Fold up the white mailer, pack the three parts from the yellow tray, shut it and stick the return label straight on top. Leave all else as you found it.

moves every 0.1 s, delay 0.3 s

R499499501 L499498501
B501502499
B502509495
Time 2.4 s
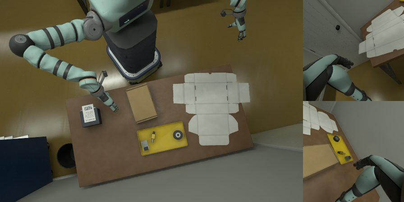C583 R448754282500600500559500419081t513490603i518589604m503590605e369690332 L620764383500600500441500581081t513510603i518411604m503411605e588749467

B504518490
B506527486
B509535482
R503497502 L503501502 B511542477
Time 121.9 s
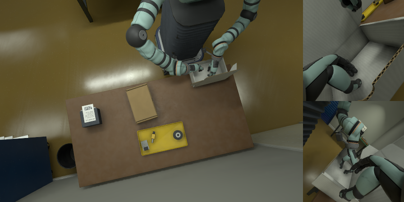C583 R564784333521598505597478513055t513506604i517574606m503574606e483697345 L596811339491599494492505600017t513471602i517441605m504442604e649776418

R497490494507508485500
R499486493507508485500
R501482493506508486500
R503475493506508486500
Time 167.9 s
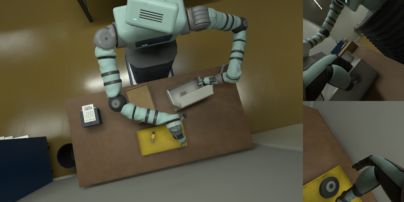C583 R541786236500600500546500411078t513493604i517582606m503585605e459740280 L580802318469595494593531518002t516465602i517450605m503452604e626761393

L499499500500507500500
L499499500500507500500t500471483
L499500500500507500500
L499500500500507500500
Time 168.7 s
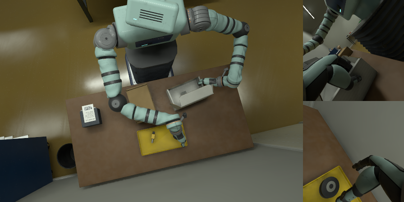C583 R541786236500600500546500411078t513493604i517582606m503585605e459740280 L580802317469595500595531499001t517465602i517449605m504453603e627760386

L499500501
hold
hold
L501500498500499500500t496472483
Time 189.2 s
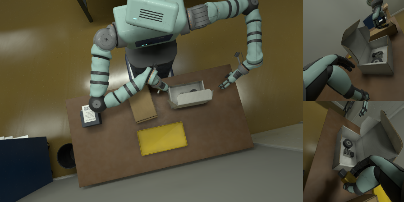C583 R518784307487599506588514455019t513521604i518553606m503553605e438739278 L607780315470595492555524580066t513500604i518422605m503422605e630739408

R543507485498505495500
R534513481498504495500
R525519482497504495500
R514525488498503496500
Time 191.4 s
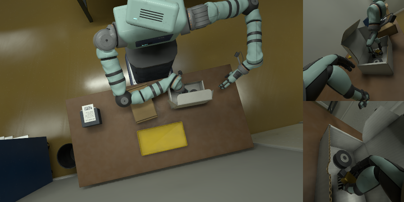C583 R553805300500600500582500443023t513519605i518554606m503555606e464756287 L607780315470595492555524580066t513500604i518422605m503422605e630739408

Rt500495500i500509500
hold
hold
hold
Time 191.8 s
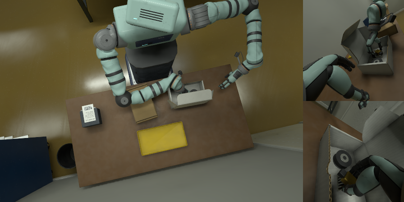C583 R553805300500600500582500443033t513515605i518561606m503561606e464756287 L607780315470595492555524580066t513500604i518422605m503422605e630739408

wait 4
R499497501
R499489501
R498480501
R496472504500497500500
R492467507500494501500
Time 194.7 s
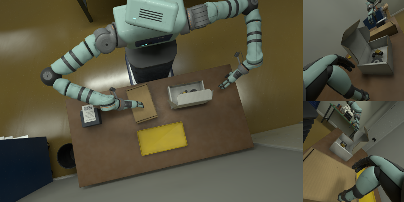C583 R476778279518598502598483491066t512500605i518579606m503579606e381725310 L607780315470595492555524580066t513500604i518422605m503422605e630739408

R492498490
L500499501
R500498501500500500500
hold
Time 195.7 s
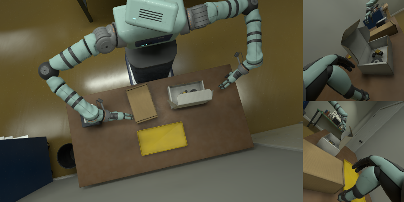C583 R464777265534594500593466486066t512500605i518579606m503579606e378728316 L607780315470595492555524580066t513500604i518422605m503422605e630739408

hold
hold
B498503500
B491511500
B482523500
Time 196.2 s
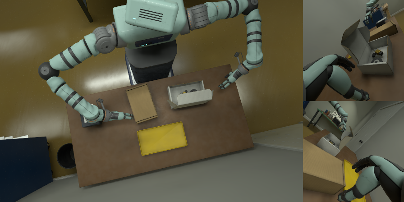C583 R465778265534594500593466486066t512500605i518579606m503579606e378728316 L607780315470595492555524580066t513500604i518422605m503422605e630739408

B474533499
B468541499
B465544500
B466543500
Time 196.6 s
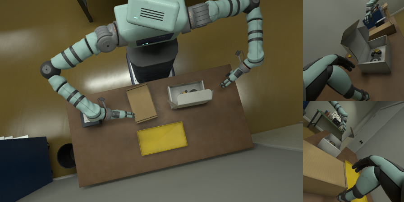C583 R469778271535594501593465486066t512500605i518579606m503579606e385728325 L611780321471595493555523580066t513500604i518422605m503422605e637739418

R498500498 B470539500
B476532500
B484521500
B493509500
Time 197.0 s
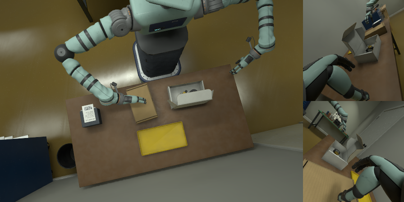C583 R486777291534594500593466486066t512500605i518579606m503579606e400728344 L628780341470595492555524580066t513500604i518422605m503422605e652739435

hold
hold
hold
hold
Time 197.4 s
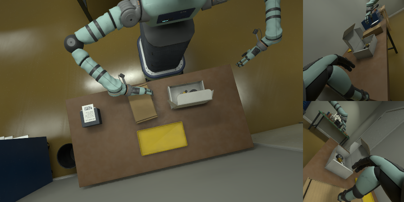C583 R492777299534594500593466486066t512500605i518579606m503579606e405729349 L635781349470595492555524580066t513500604i518422605m503422605e657738440

hold
hold
hold
hold
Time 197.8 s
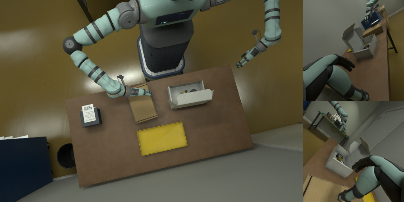C583 R491778297534594500593466486066t512500605i518579606m503579606e405728349 L633780347470595492555524580066t513500604i518422605m503422605e657739441

hold
R508495488501501501500 L494495479500501500500
R516492476503502501500 L489492456500502500500
R519493470504502501500 L488491447501503500500
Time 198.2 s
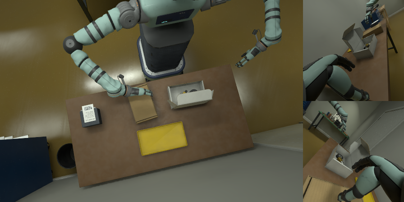C583 R491778298534594500593466486066t512500605i518579606m503579606e405728349 L634780348470595492555524580066t513500604i518422605m503422605e657739441

R520492470503502501500 L487490447501503501500
R520491472503503502500 L485489449500502501500
R521490475503503502500 L483488450499502500500
R522490477503503501500 L480488451499503500500
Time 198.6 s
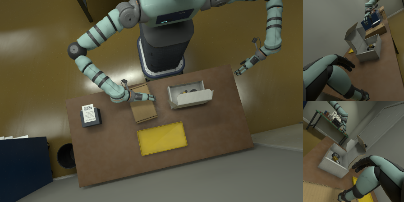C583 R497776289533594503593468483066t512500605i518579606m503579606e410732341 L630778332470595494558523579066t513500604i518422605m503422605e661737424

R523492479504503501500 L478489452500503500500
R524493483504503502500 L475491455500503500500
R524494489504503502500e524495482 L472491461500504501500
R524494498503503501500 L470491469500504501500
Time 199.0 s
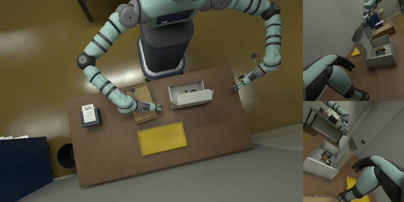C583 R507772277531595508593471478066t512500605i518579606m503579606e421734329 L623774310468595497561523576066t513500604i518422605m503422605e659743400

R524495504502502501500 L468492477500503500500
R526496509 L465494486500502500500
R527496510 L462495493500502500500
R526497511500501500500 L460496497
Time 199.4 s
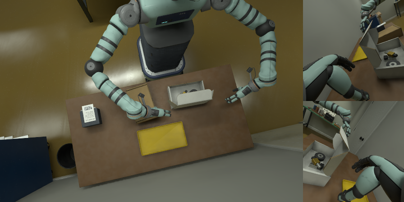C583 R519770272529595513593476472066t512500605i518579606m503579606e432732321 L609771291467594500565523572066t513500604i518422605m503422605e650745376

R523497510501501500500 L461496499499501500500
R517497509501501500500 L468497502499501501500
R512498508500502499500 L478498503
R507499508500504499500 L487498504499499501500
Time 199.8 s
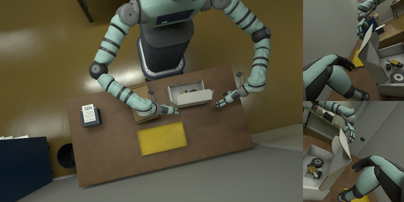C583 R529770275528595514593477471066t512500605i518579606m503579606e437732318 L595770288467594502567522571066t513500604i518422605m503422605e647746371

R503499507500505498500 L492498504499498501500
R503499507500505498500 L494499504499498502500
R504500507500506498500e498496500 L494500503498498502500
R506500507499506497500e499496500 L493500503497498502500
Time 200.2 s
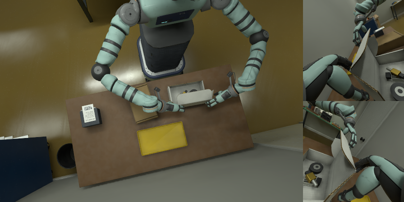C583 R535770278530595513591476466066t512500605i518579606m503579606e438731317 L584769288466594500567524571066t513500604i518422605m503422605e645747369

R508500508499505496500e500498500 L492500503497498502500
R508500508499503497500e502500499 L491500504497500501500
R507501508498501498500t501500500 L492501505497501501500
R505501508497499498500 L493502505497502501500
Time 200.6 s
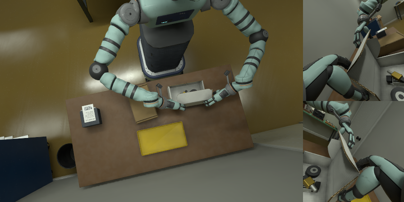C583 R537770281534594510587473459066t512500605i518579606m503579606e437729318 L581770289464593497564527572066t512500604i518422605m503422605e645749370

R504501509497498498500 L494502506497503500500t501499501
R501503511496497497500 L496502509495504501500
R499504513495495495500 L497503512493505503500t501498501
R497504515495494495500t501502500i500501500 L497505515493506503500
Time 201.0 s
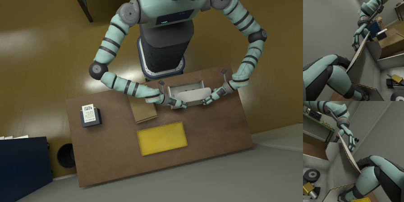C583 R541771284538592507585469458067t512499605i518579606m503579606e437729318 L578771290462592493564531570067t512501604i518422605m503422605e645751371

R497505516495494495500t501508501i500497501m500498500 L497506516494506503500t501499500
R497507516495494495500t501514501i500492501m500495500 L497506516494506503500t500495500i500504500m500502500
R498507515495494495500t501516501i500490501 L497507515494507503500t500491501i500508501m500504500
R498507515496493497500t500512500i500490500m500496499 L496507514494508502500t500488501i500509501
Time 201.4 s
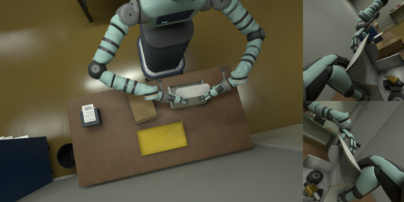C583 R540772288542590503586461467067t512499605i518579606m503579606e434733320 L577772295459590488568539562067t512501605i518421605m503422605e646756376

R498508514496492498500t499505500i500493500 L497508513495508501500t500493501i500506501m500502500
R498509513495491498500t498501500i500496500 L497509512495508500500t500496500m500501500
R499508512496492498500t498499499i501497500 L497508511495507500500t499500500i501503500
R499506508497495498500t498498500i501498500m500501501 L498505508497505500500t499501500i501501500m500499500
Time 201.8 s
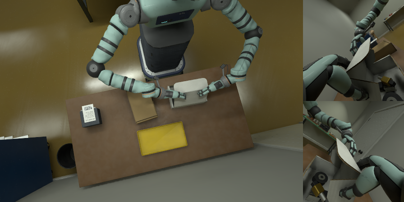C583 R539776295548588501586453478054t513508606i517576606m503574605e430739323 L575776301454587484572547550060t513497605i517423606m503425605e646762382

R499503505498497499500t499498500i501499500 L499503505499503500500t499501500
R500500503t499499500i501500500m500502501 Lt500501500
Rm500501500 L499499501500501500500i501500500
Rt500500499
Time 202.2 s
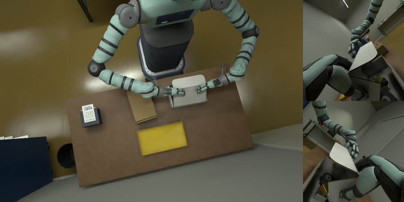C583 R539780299551586501586449490057t512505605i517576606m503573605e429747326 L574779305452586483577551540060t512497605i517425606m503425605e644766385

R500499501 Lt500498500
Rm500501500 Li500501500
Ri500501500
hold
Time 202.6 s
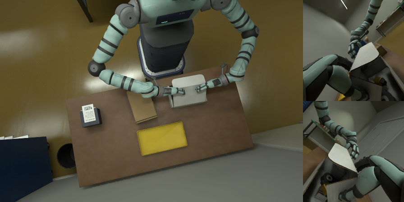C583 R539780299551586501586449491061t512502605i518576606m503575606e429747327 L574780306452586483577551538063t512500605i518424606m503424605e644766385

Lt500499500
L502493500501499500500i501500500
L506482498503496499500t500499500i501500500
L508475497504494499500t500500501i500499500
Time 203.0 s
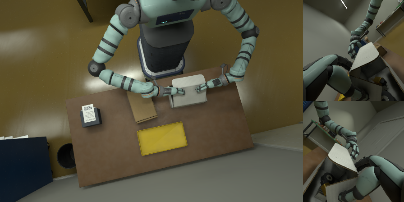C583 R539780299551586501586449491062t512501604i518577606m503575605e429747327 L574780306452586484577551538063t512499605i518424606m503424605e644766385

L506474497505493500500t500500501
L503477498506491500500t500500499i499498500m500497500
L500481499508489499500t500499499i500498500
L497484500510487499500t500500499i500498500
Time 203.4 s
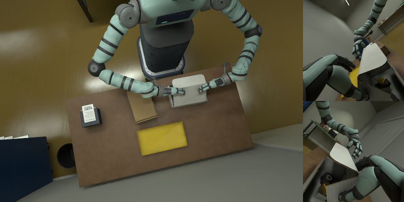C583 R539780299551586501586449491063t512502604i517578606m503575605e429747327 L576774305453587484576548544063t512499605i518424606m503424605e647762384

L495486500510486499500
L494488501510485499500
L493490501511485499500
L492493501511485499500
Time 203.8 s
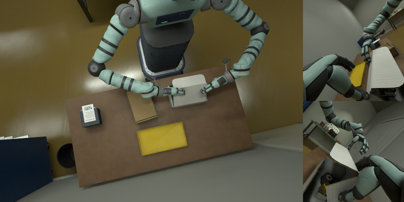C583 R539780299551586501586449491063t512502604i517578606m503575605e429747327 L577765304456589488567541562065t512499605i518422606m503422605e651752382

L491496502511486499500
L489498503511486499500
L488500504510485499500
L488501505510485499500
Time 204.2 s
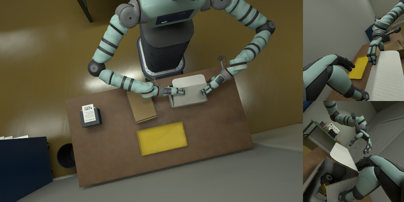C583 R539780299551586501586449491063t512502604i517579606m503575605e429747327 L574762304461592493551528581065t512500605i518422606m503422605e652743378

L488502506511485499500
L488503505511485499500
L489503505511486499500
L490504504510486499500
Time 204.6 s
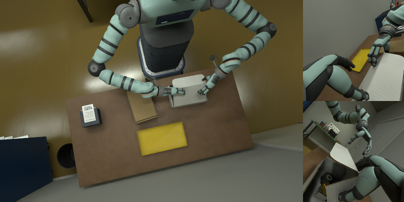C583 R539780299551586501586449491063t512502604i517579606m503575605e429747327 L568763306463593500529511595065t512500605i518422606m503422605e649738371

L490506504510486499500
L491509503509488499500
R500498500500499500500 L492511502508490499500
R499498498499498501500 L493512502506491500500
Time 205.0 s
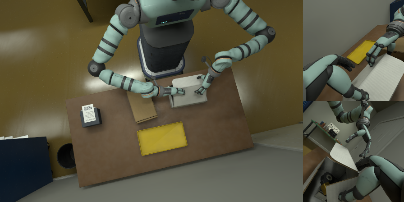C583 R539780299551586501586449491063t512502604i517579606m503575605e429747327 L564765307464593507510497599065t512500605i518422606m503422605e646736365

R498497494498497502500 L496511502503492500500t501495500i500502500m500502500
R499496488498495502500t500504501i500495501m500499500 L498509502499495499500t500499500i500500499
R500497480498493503500t501508501i500493501m500498500 L499506502495498498500t500496500i500504500m500505500
R502500471497491504500t501509501i500494500m500497500 L499505502492499498500t500496500i500504500m500505500
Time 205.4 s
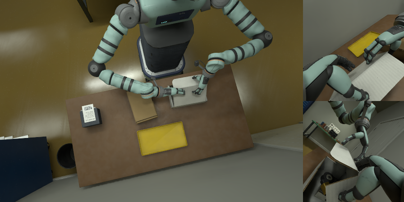C583 R538780299551586502586450493063t512502604i517579605m503575605e430748326 L561770308463592512494485599065t512500605i518422606m503422605e642736360

R506507464495488505500t501508500i500495500m500497500 L499504503491500499500t500497500i500502500m500501500
R508510467495488505500t500501500i500501499m500496500 L500503502492500499500t501493500i500504500m500501500
R505505484t500501499i500498499m500495499 L500501501
Rm500496500 Lt501492500i500505500m500503500
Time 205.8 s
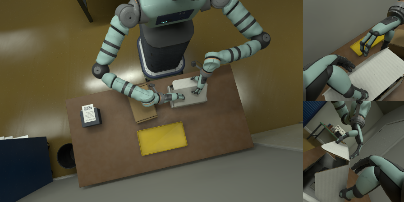C583 R538780290546589504589454504053t513508605i517573606m503574606e436750323 L560774308465593504488491599059t512497605i518425605m503425605e641739360

Ri500496500 Li500504500m500504500
R500501498499499500500t500504500i500497500m500498500 L499499501499500500500t500493500i500504500m500505500
R504509486498494503500t499500500m500499500 L499501502496500499500i500504500
R509517478496490505500 L499503503493500499500t500494500
